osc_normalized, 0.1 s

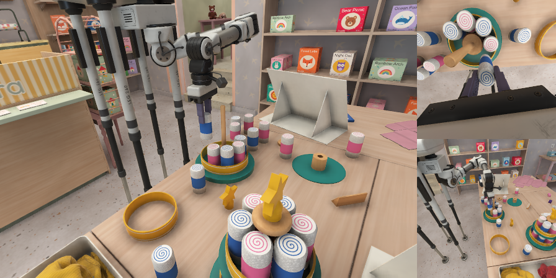R 557 -122 969, 1 -1 -100, 15 -99 1, 33. Base. Camera 1026 -643 1274, -58 66 -49, 77 63 -6

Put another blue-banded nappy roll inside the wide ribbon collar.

[0.000, -0.001, -0.050, 0.000, 0.000, 0.000, 0.46, 0.000, 0.000, 0.000]
